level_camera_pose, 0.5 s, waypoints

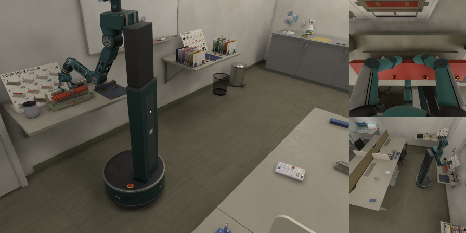R -828 860 1780, 3 100 -3, 96 -2 28, 53, tips 0 -24 149, 21 12 150, -49 28 152. Base. Camera 950, 1 52 86, 100 -2 0
R293715695503600497596498528053t500500500i500500500m500500500 B500500500

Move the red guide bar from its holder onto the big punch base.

R293718696502600494597499526038t498506497i471498486m543479486
